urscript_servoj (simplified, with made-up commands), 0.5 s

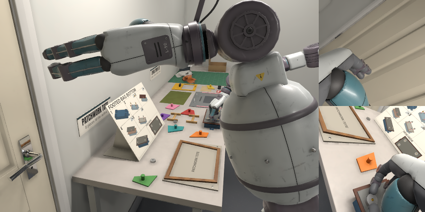R joints 78 82 -78 89 115 -41 -50, 630 -572 48, -1 -1 -100, 76 65 -2, 6, tips 21 38 133, 32 75 136, 9 54 82. L joints 69 24 2 114 11 -81 107, 838 366 588, 89 -45 -9, -43 -88 19, 119, tips 21 14 152, 30 -130 154, 6 -130 154. Torso joints 484. Base. Camera 608 736 636, 26 -89 -36, -96 -28 -1
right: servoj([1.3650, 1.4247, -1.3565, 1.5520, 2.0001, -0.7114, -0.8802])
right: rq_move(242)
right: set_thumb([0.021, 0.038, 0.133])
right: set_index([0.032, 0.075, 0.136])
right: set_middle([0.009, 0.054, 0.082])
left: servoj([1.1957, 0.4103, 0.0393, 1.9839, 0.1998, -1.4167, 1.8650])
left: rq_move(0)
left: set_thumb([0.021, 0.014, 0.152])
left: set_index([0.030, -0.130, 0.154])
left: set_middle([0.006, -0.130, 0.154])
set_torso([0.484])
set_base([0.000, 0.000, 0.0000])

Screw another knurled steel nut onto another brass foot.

right: servoj([1.3581, 1.4891, -1.4013, 1.7269, 1.3892, -0.5132, 0.0886])
right: rq_move(255)
right: set_thumb([0.027, 0.057, 0.124])
right: set_index([0.031, 0.056, 0.125])
right: set_middle([0.009, 0.055, 0.079])
left: servoj([1.1971, 0.4101, 0.0385, 1.9829, 0.1987, -1.4174, 1.8653])
left: set_thumb([0.021, 0.013, 0.152])
set_base([0.000, 0.000, -0.0001])
